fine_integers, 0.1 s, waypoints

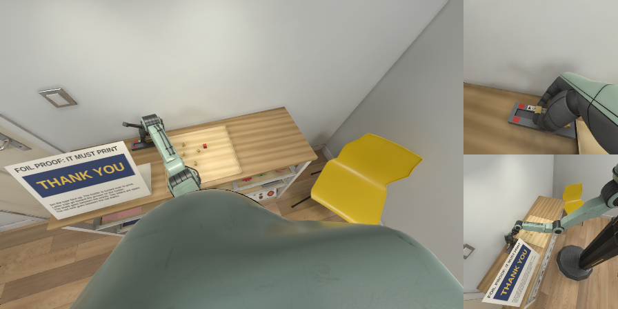R 798 263 59, -3 54 -84, 97 -17 -15, 5, tips 20 41 148, 21 76 150, 8 53 78, -13 50 69. Base. Camera 94 -24 791, 49 -18 -85, -35 -94 0
79756,26316,5925,-20499,-16545,-4522,462,1963,4074,14823,2091,7582,14977,846,5310,7793,-1348,5038,6904,0,0,0

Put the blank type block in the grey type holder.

79523,26280,4933,-20451,-16540,-4500,0,2029,4591,14684,2163,7048,14852,842,5269,7857,-1346,5041,6896,0,0,-4
